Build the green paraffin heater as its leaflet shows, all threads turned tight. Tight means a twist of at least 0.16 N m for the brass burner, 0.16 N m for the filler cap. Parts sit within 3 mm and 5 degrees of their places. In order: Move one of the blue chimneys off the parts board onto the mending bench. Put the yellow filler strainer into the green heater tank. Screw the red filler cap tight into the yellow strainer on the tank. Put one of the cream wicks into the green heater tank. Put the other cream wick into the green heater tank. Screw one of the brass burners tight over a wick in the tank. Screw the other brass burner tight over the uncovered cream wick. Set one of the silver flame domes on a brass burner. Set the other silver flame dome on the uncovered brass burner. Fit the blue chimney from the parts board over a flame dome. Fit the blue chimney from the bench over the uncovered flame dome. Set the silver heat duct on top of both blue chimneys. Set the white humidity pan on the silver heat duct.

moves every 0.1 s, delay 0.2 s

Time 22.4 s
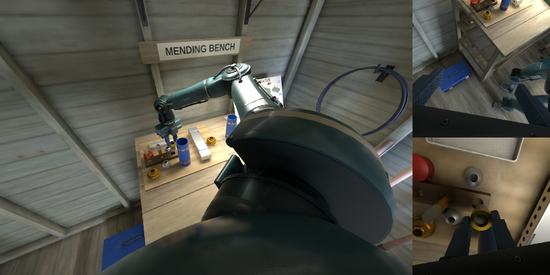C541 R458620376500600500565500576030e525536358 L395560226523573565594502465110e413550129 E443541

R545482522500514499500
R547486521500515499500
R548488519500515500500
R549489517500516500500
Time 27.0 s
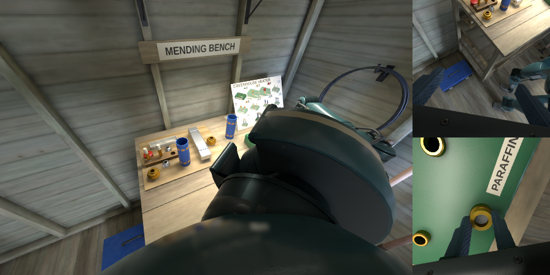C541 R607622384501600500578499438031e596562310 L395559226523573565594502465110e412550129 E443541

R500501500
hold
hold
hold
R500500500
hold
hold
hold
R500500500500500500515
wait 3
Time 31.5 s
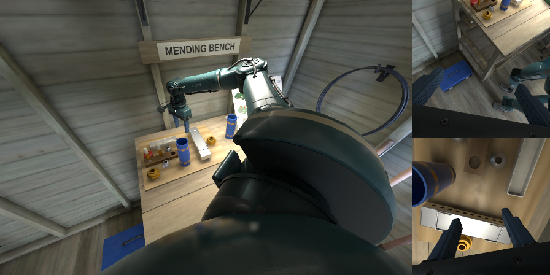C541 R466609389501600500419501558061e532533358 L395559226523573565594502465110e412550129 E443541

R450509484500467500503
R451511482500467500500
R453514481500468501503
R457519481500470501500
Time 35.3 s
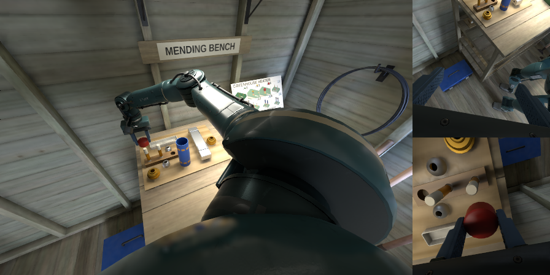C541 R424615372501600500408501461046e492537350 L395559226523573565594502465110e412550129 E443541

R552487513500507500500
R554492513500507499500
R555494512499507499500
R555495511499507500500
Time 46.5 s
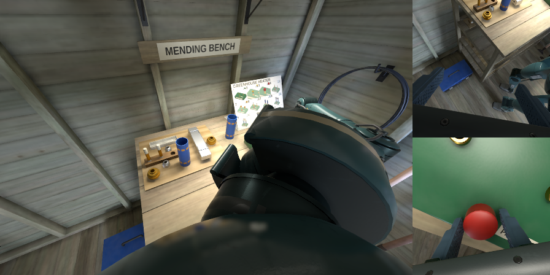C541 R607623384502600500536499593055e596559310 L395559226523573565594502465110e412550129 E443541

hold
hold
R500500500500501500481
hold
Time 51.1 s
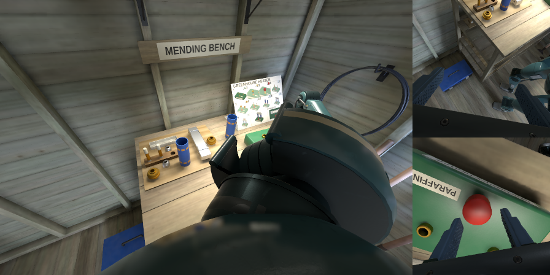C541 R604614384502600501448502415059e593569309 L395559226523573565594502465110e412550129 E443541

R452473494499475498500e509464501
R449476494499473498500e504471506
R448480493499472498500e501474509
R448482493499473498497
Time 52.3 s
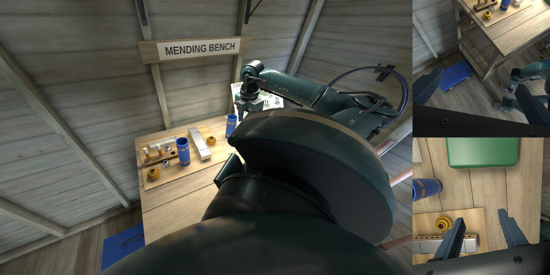C541 R540588375511599508558500418051e592544323 L395559226523573565594502465110e412550129 E443541

R443494494502471499500
R444496494502471499496
R443497494503471499500
R443498493503471500500
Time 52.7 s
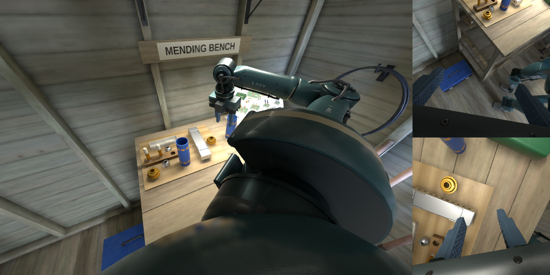C541 R516585372509599514586499450048e581541337 L395559226523573565594502465110e412550129 E443541

R443499493502471500500
R443500494502471500500
R443502493503471501500
R443503493503471501496
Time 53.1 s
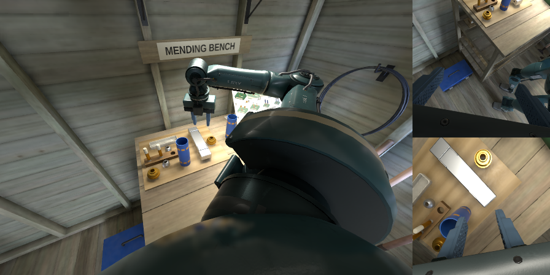C541 R492585368503598520600499491044e565538349 L395559226523573565594502465110e412550129 E443541

R443504493503471501500e458495513
R442506493503471501497e458495511
R443508492503471502500e460498508
R444510492502471502500e459499505
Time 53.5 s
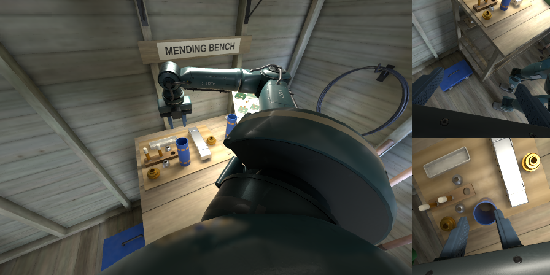C541 R467586365493597523594499533040e547537356 L395559226523573565594502465110e412550129 E443541

R445513492502472502500
R446517493502473503497
R450524493502475503500
R458529494501479502500
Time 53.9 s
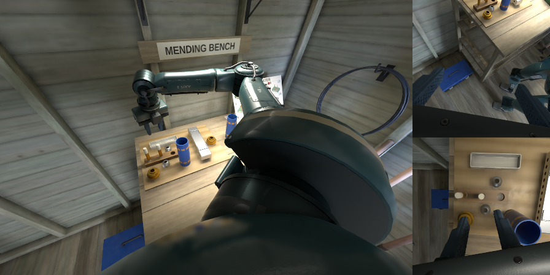C541 R443590361482596520572499569039e529536358 L395559226523573565594502465110e412550129 E443541

R473530496501486502500
R486527499500493501500
R496516500500497501500
hold
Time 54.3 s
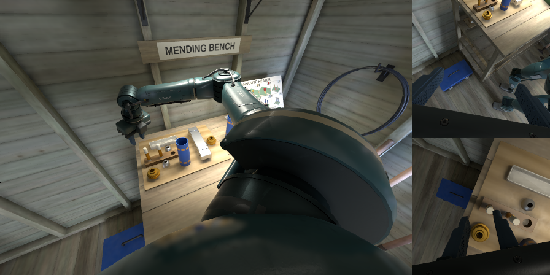C541 R426602358474595515547500588036e515541358 L395559226523573565594502465110e412550129 E443541

hold
hold
R500500501
B497495500
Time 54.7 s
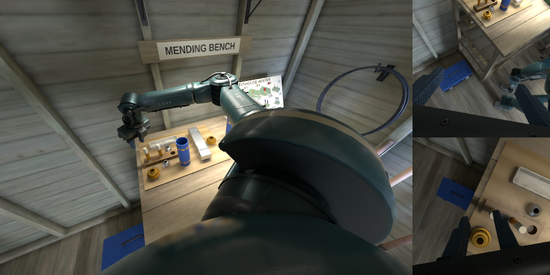C541 R424606358472595514545500589036e514543357 L395559226523573565594502465110e412550129 E443541

B493487499
B489478499
B486473498
B485471498
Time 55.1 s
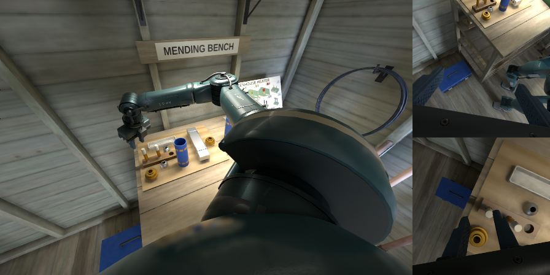C541 R425606358473595514545500589036e513543357 L395559226523573565594502465110e412550129 E443541

B486474499
B489480499
B493488499
hold
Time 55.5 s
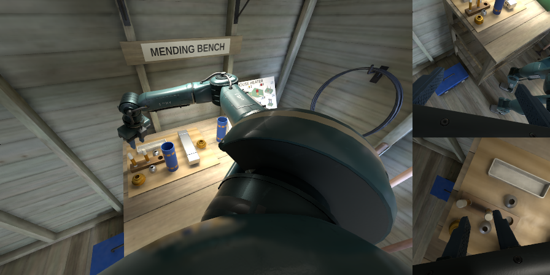C541 R424606358472595514545500589036e513543357 L395559226523573565594502465110e411550128 E443541

hold
hold
hold
hold
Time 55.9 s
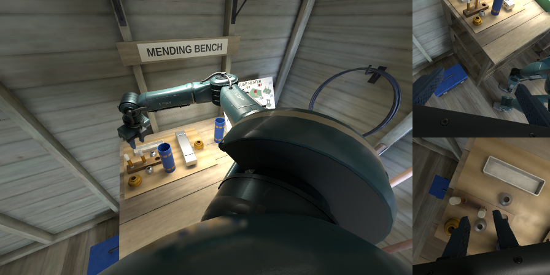C541 R425606358472595514545500589036e514543357 L395559226523573565594502465110e412550129 E443541

hold
hold
R499509499
R499518499
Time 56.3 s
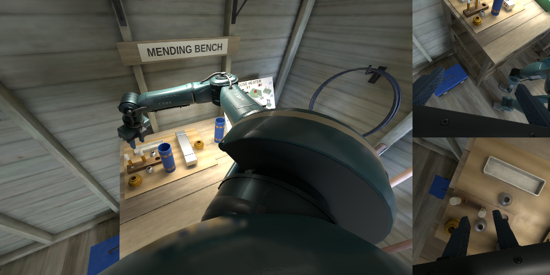C541 R424606358472595514545500589036e514543357 L395559226523573565594502465110e412550129 E443541

R499526499
R499527500
R500525500
R500519500
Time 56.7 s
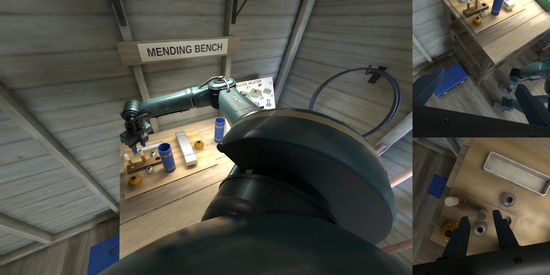C541 R424614357473595514545500589036e513545357 L395559226523573565594502465110e412550129 E443541

R500510500
hold
R500500500
R500500500500500500474
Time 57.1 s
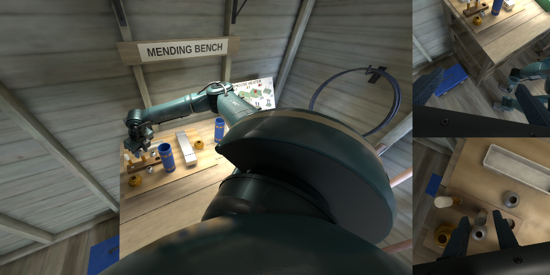C541 R424621357472595514545500589036e512549356 L395559226523573565594502465110e412550129 E443541

hold
hold
hold
hold
hold
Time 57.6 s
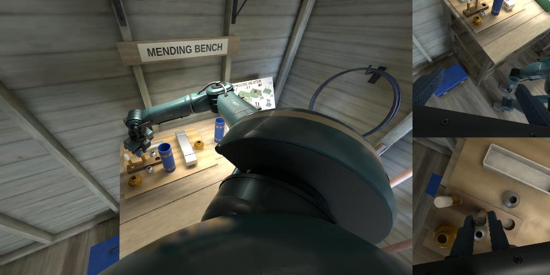C541 R424621357472595514545500589017e512549356 L395559226523573565594502465110e412550129 E443541

hold
R500500500500500500494
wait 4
R500486500
R501472501500501500500
R506465503500502500500
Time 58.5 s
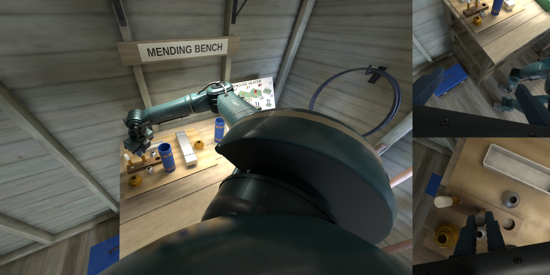C541 R424620357473595514545500589015e512549356 L395559226523573565594502465110e412550129 E443541

R513466506500504500500
R527470514499508499500
R540476519499512499500
R548481522499514499500e542488502
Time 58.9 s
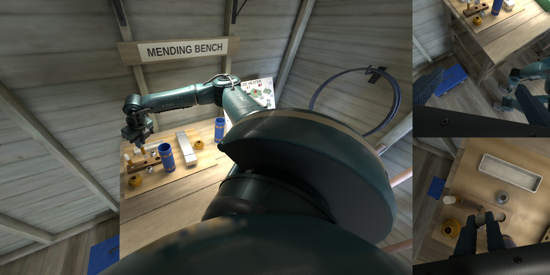C541 R428606360473595515549500587015e516544358 L395559226523573565594502465110e412550129 E443541

R551485522499515499500
R551489521499515499500
R552491520499515498500
R552492519499515499500
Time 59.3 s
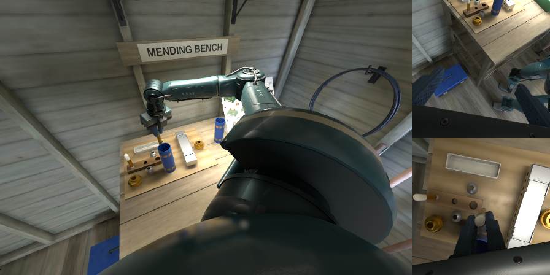C541 R445599368477596518564501577015e533539358 L395559226523573565594502465110e412550129 E443541

R553492519500516499500
R554493518500516499500
R554494517500515499500
R554495516499515499500
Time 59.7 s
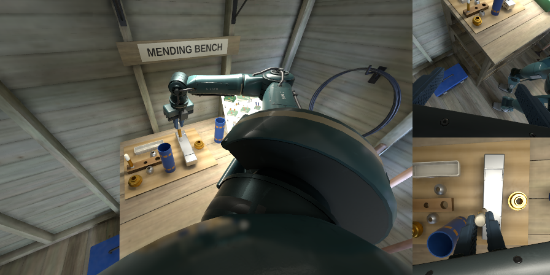C541 R471594378484596523582500558015e552539354 L395559226523573565594502465110e412550129 E443541

R555496516499516500500
R555496515500516500500
R555496514500516499500
R555496513500515499500e529503476
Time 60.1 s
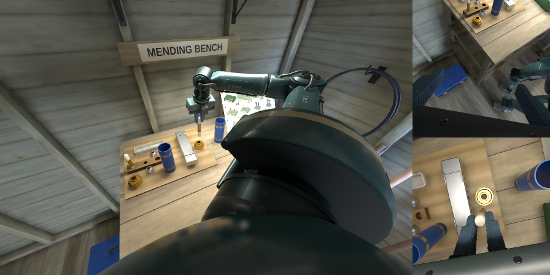C541 R494592385490596525593500538015e569539346 L395559226523573565594502465110e412550129 E443541

R555497513500515500500e527506475 Le499504502
R556497512500516500500 Le500499500
R556498511500516500500
R556499510500516499500
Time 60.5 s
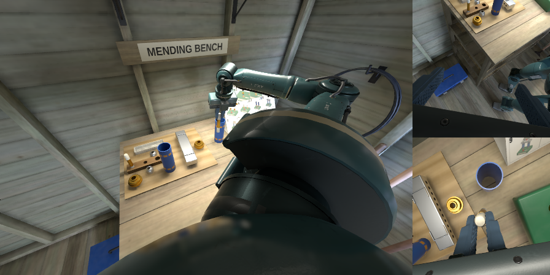C541 R518590391496596527599500516015e582540336 L395559226523573565594502465110e412551129 E443541

R556499509501515499500
R556499509501515500500
R557499508501516500500e514502478
R556500507501516500500e510503483
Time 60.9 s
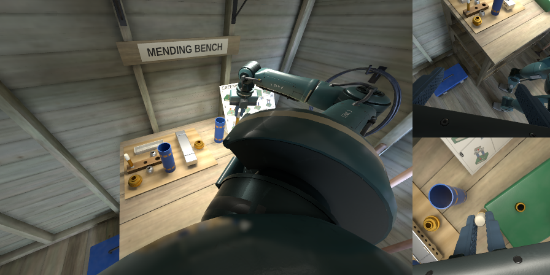C541 R539589395503596528600499495015e590541326 L395559226523573565594502465110e412550129 E443541

R556501506501515499500e510502482
R556502505501515499500e508500485
R556503504501516499500e506501488
R555505502501515499500e505503489
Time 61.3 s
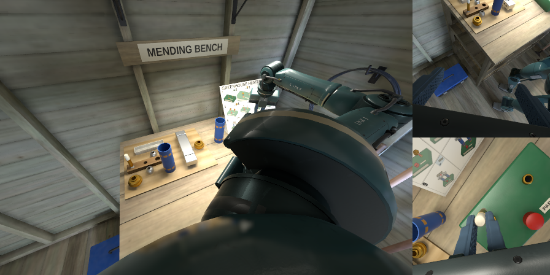C541 R566589399510595528595499470015e596541317 L395559226523573565594502465110e412550129 E443541

R552507501501514499500
R541511500501511499500
R528513500501507499500
R513508500
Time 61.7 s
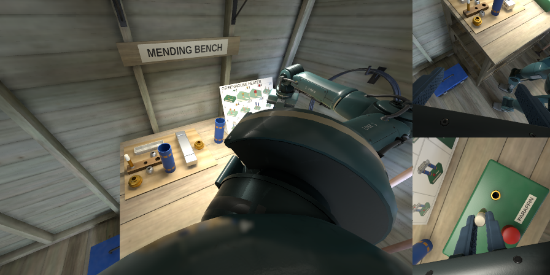C541 R586591400516595527588499452015e598543312 L395559226523573565594502465110e412550129 E443541

R504502500500501500500
hold
hold
R499500500
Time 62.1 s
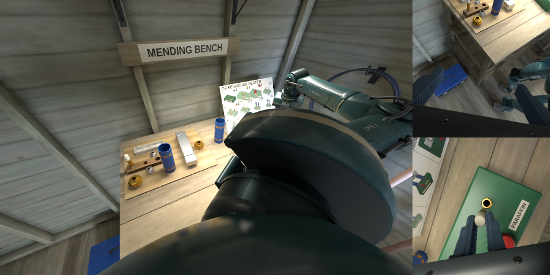C541 R594595400518595526584499446015e599543311 L395559226523573565594502465110e412550129 E443541

hold
R499500500
R498500500
hold
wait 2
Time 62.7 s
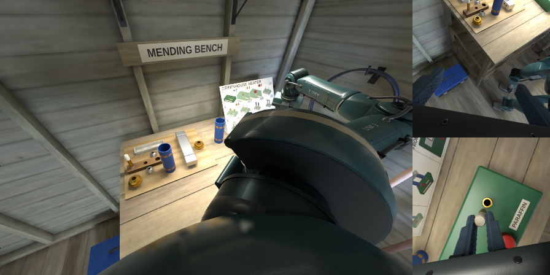C541 R594595400518595526584499446015e599543311 L395559226523573565594502465110e412550129 E443541

R509504503
R516508506
R513512505
R506514503
R502512501
